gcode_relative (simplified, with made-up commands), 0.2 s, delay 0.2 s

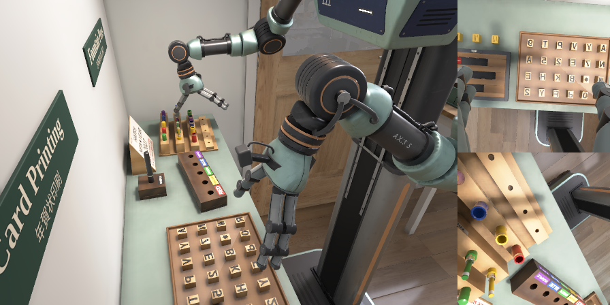R 357 -416 119, -26 15 -95, -82 49 30, 126, tips 0 -103 125, 12 102 129, -12 102 129. L 400 268 268, 37 -1 -93, 0 -100 0, 126, tips 0 75 145, 12 -74 147, -12 -74 147. Base. Camera 527 576 625, -22 -80 -56, -96 27 0

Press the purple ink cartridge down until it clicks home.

T1 G91 G1 X3.5 Y-0.1 Z6.4 A-1.4 B-2.1 C-0.1 S126.1
